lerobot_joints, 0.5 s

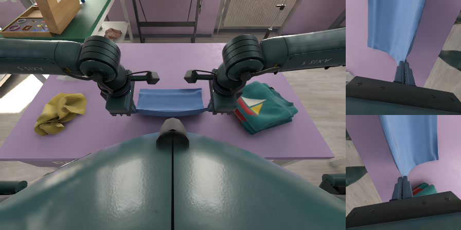R joints 98 41 -103 130 -102 80 0, 363 -124 943, 19 0 -98, 98 1 19, 2. L joints 90 43 -95 131 -104 86 -1, 358 129 943, 18 0 -98, -98 0 -18, 2. Torso joints 395. Base. Head 0 57. Camera 99 0 1309, 54 0 -84, 0 -100 0
{"right_j1.pos": 97.9, "right_j2.pos": 41.5, "right_j3.pos": -103.0, "right_j4.pos": 130.3, "right_j5.pos": -101.7, "right_j6.pos": 79.8, "right_j7.pos": -0.3, "right_grip.pos": 2, "left_j1.pos": 90.4, "left_j2.pos": 43.2, "left_j3.pos": -95.2, "left_j4.pos": 131.1, "left_j5.pos": -103.7, "left_j6.pos": 86.0, "left_j7.pos": -1.4, "left_grip.pos": 2, "t1.pos": 394.6, "forward.pos": 0.0, "left.pos": 0.0, "turn_left.pos": 0.0, "pan.pos": -0.1, "tilt.pos": 57.3}

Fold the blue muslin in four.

{"right_j1.pos": 96.3, "right_j2.pos": 41.5, "right_j3.pos": -104.1, "right_j4.pos": 132.2, "right_j5.pos": -103.6, "right_j6.pos": 79.5, "right_j7.pos": 2.0, "right_grip.pos": 0, "left_j1.pos": 88.7, "left_j2.pos": 43.2, "left_j3.pos": -96.4, "left_j4.pos": 133.0, "left_j5.pos": -105.4, "left_j6.pos": 85.6, "left_j7.pos": 0.7, "left_grip.pos": 1, "t1.pos": 394.6, "forward.pos": 0.0, "left.pos": 0.0, "turn_left.pos": 0.0, "pan.pos": -0.1, "tilt.pos": 57.2}
